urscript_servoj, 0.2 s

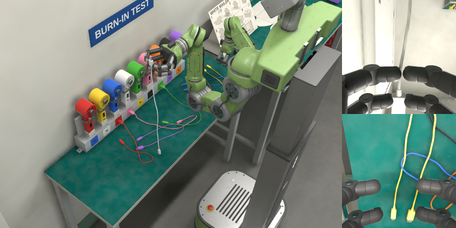R joints 23 -24 71 64 123 144 11, 431 -344 110, 0 0 -100, 1 100 0, 37, tips 18 -27 130, 18 26 130, -18 26 130, -18 -27 130. L joints -13 18 34 122 44 119 57, 380 382 566, 11 99 -10, -99 11 -1, 1, tips 19 11 127, 18 -6 126, -18 -14 129, -18 14 129. Torso joints 742. Base. Camera -351 1248 1531, 40 -55 -73, -79 -61 3
servoj([0.3963, -0.4140, 1.2386, 1.1135, 2.1416, 2.5194, 0.1838]) # right
rq_move(180) # right
set_thumb([0.018, -0.027, 0.130]) # right
set_index([0.018, 0.026, 0.130]) # right
set_middle([-0.018, 0.026, 0.130]) # right
set_ring([-0.018, -0.027, 0.130]) # right
servoj([-0.2291, 0.3187, 0.5883, 2.1238, 0.7604, 2.0749, 0.9918]) # left
rq_move(253) # left
set_thumb([0.019, 0.011, 0.127]) # left
set_index([0.018, -0.006, 0.126]) # left
set_middle([-0.018, -0.014, 0.129]) # left
set_ring([-0.018, 0.014, 0.129]) # left
set_torso([0.742])
set_base([0.000, 0.000, 0.0000])

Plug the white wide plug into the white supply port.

servoj([0.3969, -0.4134, 1.2384, 1.1131, 2.1428, 2.5197, 0.1834]) # right
rq_move(179) # right
set_index([0.018, 0.027, 0.131]) # right
set_middle([-0.018, 0.027, 0.131]) # right
servoj([-0.4081, 0.3479, 0.5616, 2.0552, 0.5529, 2.1230, 1.0178]) # left
rq_move(254) # left
set_middle([-0.018, -0.005, 0.125]) # left
set_ring([-0.018, 0.005, 0.125]) # left
